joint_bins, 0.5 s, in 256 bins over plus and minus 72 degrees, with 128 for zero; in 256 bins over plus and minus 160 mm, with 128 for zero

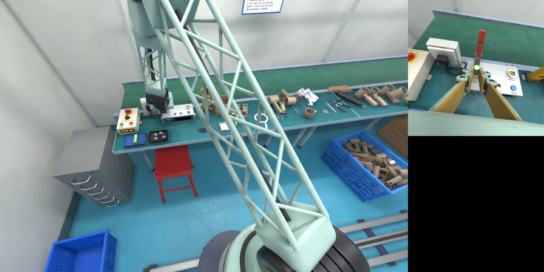R joints -24 51 110 39 -26 162, 919 299 115, 67 0 -74, 0 -100 0, 16. Torso joints 150. Camera 56 197 815, 63 -11 -77, -17 -98 0

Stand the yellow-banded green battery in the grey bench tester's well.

128 128 128 128 128 128 57 128
